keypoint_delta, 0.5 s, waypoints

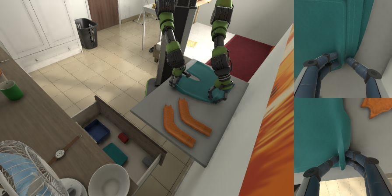R 227 619 715, 1 100 -3, -68 -1 -73, 16, tips 0 -18 145, 12 14 147, -12 15 146. L 456 618 596, -3 100 -5, 75 -1 -66, 19, tips 0 17 146, 12 -21 147, -12 -16 147. Base. Camera 1487, 5 73 68, 100 -7 0

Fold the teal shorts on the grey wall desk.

R501503502489500488511500512t500508500i500490499m500491500 L498505502487500513514500489t500490500i500508500m500511499 B500500500
